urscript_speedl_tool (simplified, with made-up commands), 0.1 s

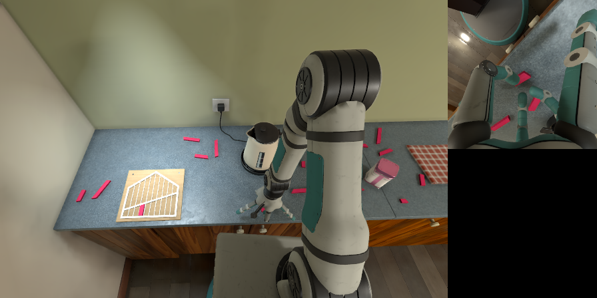R 173 870 324, 0 100 0, 12 0 99, 26, tips 0 -21 133, 111 -36 131, 12 17 132, -12 17 133, -111 -36 131. Base. Camera 905, 0 81 59, 100 0 0

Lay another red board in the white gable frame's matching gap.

speedl(in_tool([-0.014, -0.001, 0.035, 0.00, 0.00, 0.00]), a=5)
rq_move(213)
set_thumb([0.000, 0.000, 0.000])
set_index([0.000, 0.000, 0.000])
set_middle([0.000, 0.000, 0.000])
set_ring([0.000, 0.000, 0.000])
set_little([0.000, 0.000, 0.000])
set_base([0.000, 0.000, 0.00])
